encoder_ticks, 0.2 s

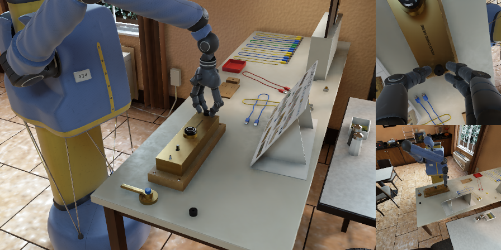R joints 130 0 -112 108 -57 31 26, 588 199 111, 0 0 -100, -99 11 0, 31, tips 0 -28 176, 15 26 178, -15 26 178. Torso joints 486. Base. Camera 1390 -781 816, -58 63 -52, 74 67 -1
3523,2049,773,3279,1402,2401,2342,31,0,-28,176,15,26,178,-15,26,178,486,0,0,2048

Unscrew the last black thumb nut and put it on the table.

3496,2059,803,3277,1359,2385,2616,32,0,-28,176,15,27,178,-15,26,178,486,0,0,2048
